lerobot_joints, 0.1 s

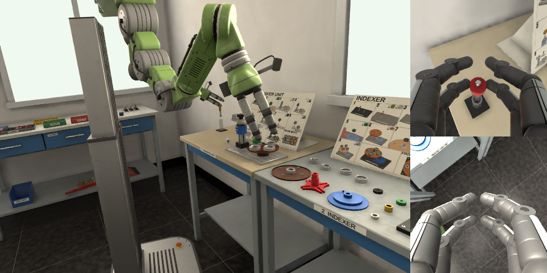R joints 70 25 19 85 135 144 170, 316 -695 299, 29 -22 -93, -36 -93 10, 4, tips 18 -10 147, 18 10 147, -18 10 147, -18 -10 147. L joints 52 -4 58 33 80 -83 34, 559 498 194, 81 -22 -54, -26 -96 0, 15, tips 19 16 147, 18 -16 146, -18 -19 147, -18 18 147. Torso joints 831. Base. Camera 63 -1243 455, 20 94 -26, 97 -23 -8
{"right_j1.pos": 70.0, "right_j2.pos": 24.8, "right_j3.pos": 19.3, "right_j4.pos": 85.3, "right_j5.pos": 135.1, "right_j6.pos": 144.3, "right_j7.pos": 169.5, "right_grip.pos": 3, "right_thumb_x.pos": 18.4, "right_thumb_y.pos": -9.9, "right_thumb_z.pos": 146.7, "right_index_x.pos": 18.4, "right_index_y.pos": 10.3, "right_index_z.pos": 147.0, "right_middle_x.pos": -18.4, "right_middle_y.pos": 10.3, "right_middle_z.pos": 147.0, "right_ring_x.pos": -18.4, "right_ring_y.pos": -9.9, "right_ring_z.pos": 146.9, "left_j1.pos": 52.4, "left_j2.pos": -3.8, "left_j3.pos": 58.0, "left_j4.pos": 33.3, "left_j5.pos": 79.7, "left_j6.pos": -83.1, "left_j7.pos": 34.3, "left_grip.pos": 12, "left_thumb_x.pos": 18.7, "left_thumb_y.pos": 15.6, "left_thumb_z.pos": 146.7, "left_index_x.pos": 18.4, "left_index_y.pos": -15.8, "left_index_z.pos": 146.5, "left_middle_x.pos": -18.4, "left_middle_y.pos": -18.7, "left_middle_z.pos": 147.2, "left_ring_x.pos": -18.4, "left_ring_y.pos": 18.1, "left_ring_z.pos": 147.2, "t1.pos": 830.7, "forward.pos": 0.0, "left.pos": 0.0, "turn_left.pos": 0.0}

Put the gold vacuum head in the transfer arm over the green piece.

{"right_j1.pos": 70.0, "right_j2.pos": 24.9, "right_j3.pos": 19.2, "right_j4.pos": 85.2, "right_j5.pos": 135.2, "right_j6.pos": 144.1, "right_j7.pos": 169.6, "right_grip.pos": 3, "right_thumb_x.pos": 18.4, "right_thumb_y.pos": -10.1, "right_thumb_z.pos": 146.5, "right_index_x.pos": 18.4, "right_index_y.pos": 9.9, "right_index_z.pos": 146.4, "right_middle_x.pos": -18.4, "right_middle_y.pos": 9.9, "right_middle_z.pos": 146.4, "right_ring_x.pos": -18.4, "right_ring_y.pos": -9.8, "right_ring_z.pos": 147.0, "left_j1.pos": 49.5, "left_j2.pos": -9.8, "left_j3.pos": 61.9, "left_j4.pos": 37.1, "left_j5.pos": 78.0, "left_j6.pos": -81.2, "left_j7.pos": 36.8, "left_grip.pos": 13, "left_thumb_x.pos": 18.8, "left_thumb_y.pos": 15.9, "left_thumb_z.pos": 146.7, "left_index_x.pos": 18.4, "left_index_y.pos": -16.3, "left_index_z.pos": 146.5, "left_middle_x.pos": -18.4, "left_middle_y.pos": -7.7, "left_middle_z.pos": 144.2, "left_ring_x.pos": -18.4, "left_ring_y.pos": 8.2, "left_ring_z.pos": 144.2, "t1.pos": 830.7, "forward.pos": -0.1, "left.pos": -0.2, "turn_left.pos": 0.0}
